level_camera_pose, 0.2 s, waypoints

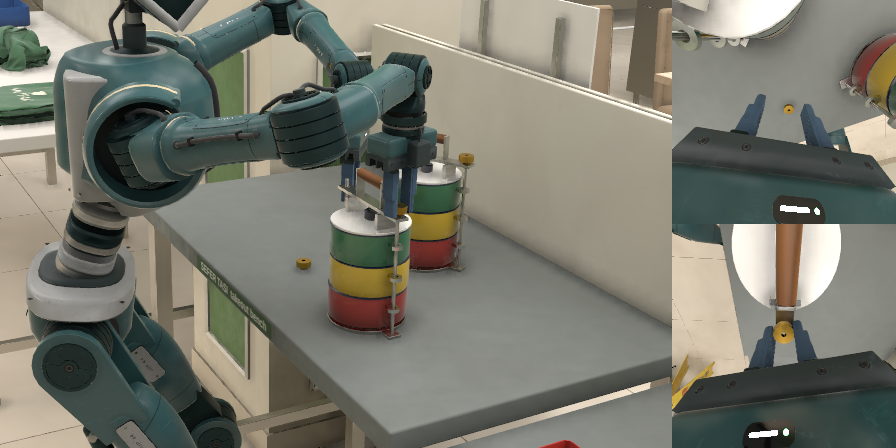R 112 540 1514, 0 100 1, 72 0 69, 26. L 43 613 1804, 0 100 0, -20 0 -98, 50. Base. Camera 1584, 1 35 94, 100 -3 0
R528635629500600501572500569026 L511653701500600500480500402050 B500500500

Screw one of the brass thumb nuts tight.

R528635629499600500596501527000
